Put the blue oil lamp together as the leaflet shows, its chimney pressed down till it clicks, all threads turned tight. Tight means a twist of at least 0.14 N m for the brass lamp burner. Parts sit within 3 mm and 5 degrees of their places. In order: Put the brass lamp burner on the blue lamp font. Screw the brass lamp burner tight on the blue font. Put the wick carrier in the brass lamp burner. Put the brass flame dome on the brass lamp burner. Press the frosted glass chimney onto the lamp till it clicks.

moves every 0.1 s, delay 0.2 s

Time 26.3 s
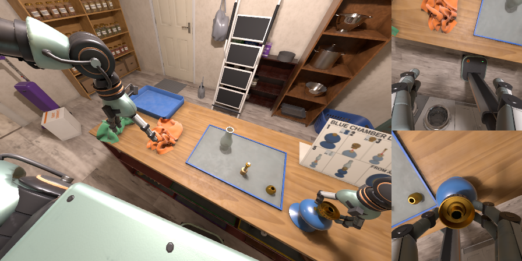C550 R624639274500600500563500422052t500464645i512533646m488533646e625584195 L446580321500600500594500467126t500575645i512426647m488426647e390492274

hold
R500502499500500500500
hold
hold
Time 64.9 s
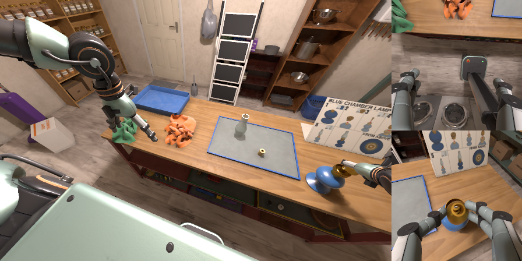C550 R659621308551570550576490436032t500475645i512522647m488526647e623590200 L446580321500600500594500467126t500575645i512426647m488426647e389492273

R510507511
R509512511500500499500
R506514509
R503515505500500499500
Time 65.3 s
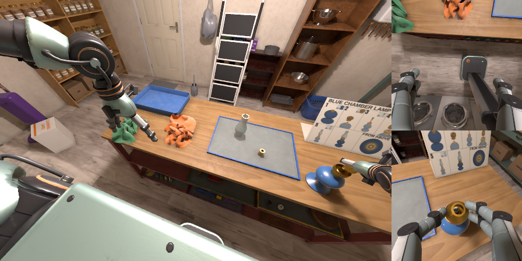C550 R662623311551570550576490436032t500475645i512522647m488526647e620595204 L446580321500600500594500467126t500575645i512426647m488426647e389492274

R501515501
R500513498
R499510498
R499508499
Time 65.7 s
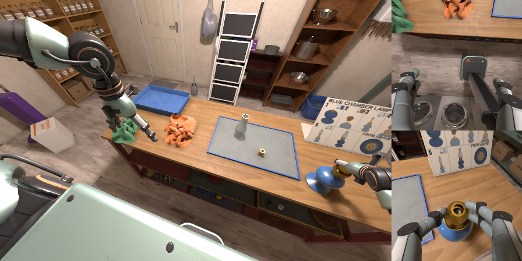C550 R664630313552570549576489436032t500475645i512522647m488526647e615602208 L446580321500600500594500467126t500575645i512426647m488426647e389492273

R500506499
hold
hold
R499499499
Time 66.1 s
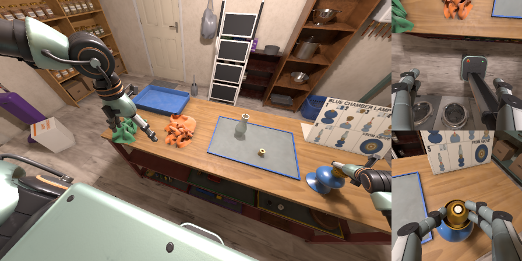C550 R664634313552570550576489436032t500475645i512522647m488526647e613604208 L446580321500600500594500467126t500575645i512426647m488426647e389492273

hold
Rt500507498i500495499m500494499
R499498499t500502500i500498500m500498500
R499497499t500499500i500501500m500501500
R499496499t500498500i500502500m500502500
R500494499t500497500i500503500m500503500
R500489499t500496500i500504500m500504500
